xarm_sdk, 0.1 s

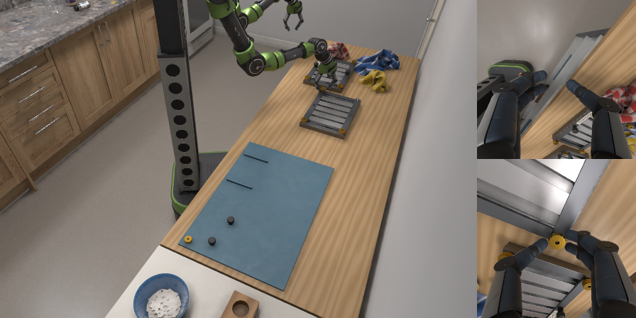R 616 -37 907, -1 -1 -100, -100 3 1, 25, tips 0 -22 145, 12 21 146, -12 20 147. L 541 476 998, 0 -1 -100, 100 -4 0, 30, tips 0 24 145, 12 -23 146, -12 -23 147. Base. Camera 71 -1562 1904, 5 72 -69, 100 -7 0
right.set_servo_cartesian([616.3, -36.7, 907.3, 179.6, -0.5, -91.7])
right.set_gripper_position(171)
right.move_thumb(0.0, -22.2, 145.0)
right.move_index(11.5, 20.5, 146.4)
right.move_middle(-11.5, 20.2, 146.9)
left.set_servo_cartesian([540.8, 476.2, 997.5, 179.9, 0.4, 87.7])
left.set_gripper_position(200)
left.move_thumb(0.0, 24.0, 145.4)
left.move_index(11.5, -22.7, 146.5)
left.move_middle(-11.5, -23.0, 146.6)
base.move(0.0, 0.0, 0.0)

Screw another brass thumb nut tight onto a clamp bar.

right.set_servo_cartesian([617.0, -36.9, 907.0, 180.0, 0.0, -103.8])
right.set_gripper_position(107)
right.move_thumb(0.0, -17.5, 143.9)
right.move_index(11.5, 17.2, 145.4)
right.move_middle(-11.5, 16.8, 145.4)
left.set_servo_cartesian([541.0, 476.7, 997.2, 179.9, 0.4, 87.7])
left.set_gripper_position(201)
left.move_thumb(0.0, 23.4, 145.4)
left.move_index(11.5, -22.3, 146.4)
left.move_middle(-11.5, -23.1, 146.5)
base.move(-0.1, 0.0, 0.0)
